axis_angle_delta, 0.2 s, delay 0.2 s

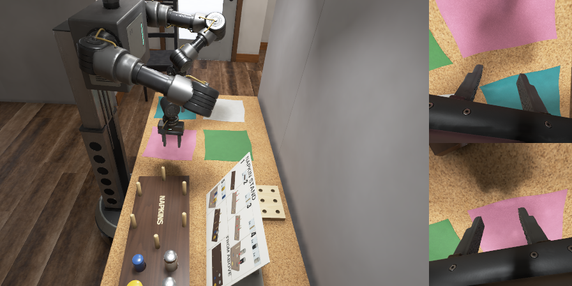R 291 -165 111, 0 0 -100, -100 0 0, 56. L 276 101 136, 0 0 -100, -90 43 0, 56. Base. Camera 489 -1098 934, 0 76 -65, 100 5 6

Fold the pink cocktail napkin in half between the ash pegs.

right position: -2.6 2.6 -2.1; rotation: 0.20 0.89 0.41 0.1
left position: -1.5 -2.1 -3.6; rotation: -0.01 0.01 1.00 18.2
base: 0.0 0.0 0.0
